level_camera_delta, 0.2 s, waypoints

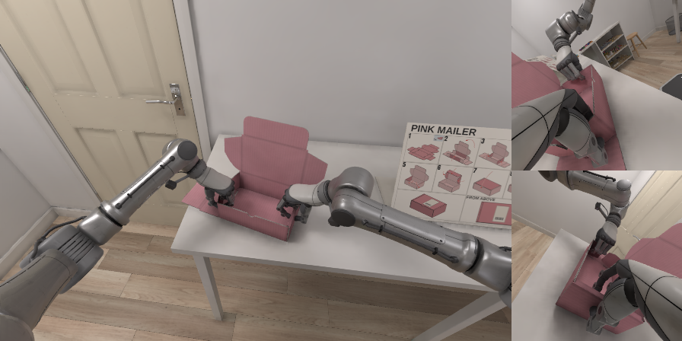R 106 598 450, -12 99 8, -86 -14 49, 4, tips 17 33 123, 25 56 120, 7 50 66, -11 47 60. L -103 621 503, 8 100 -2, -98 9 20, 1, tips 16 -30 123, 22 -46 118, 7 -49 69, -11 -48 62. Base. Camera 643, 0 67 74, 100 0 0

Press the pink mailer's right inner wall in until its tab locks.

R499503500499500500496t502525489i497490493m500498502r500500500 L501503500499500497499t503472490i502510493m500501499r500502499 B500500500
